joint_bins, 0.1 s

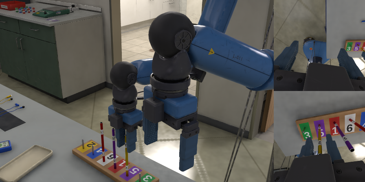R joints -3 17 80 0 -97 -8, 541 -190 137, 0 0 -100, 20 -98 0, 31. L joints -12 40 75 0 -115 12, 632 96 318, 0 0 -100, 0 -100 0, 94. Torso joints 831. Base. Camera 970 477 669, -53 -75 -41, -81 58 -1

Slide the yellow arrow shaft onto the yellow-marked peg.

128 128 128 128 128 128 0 128 128 128 128 128 128 255 128 128 128 128
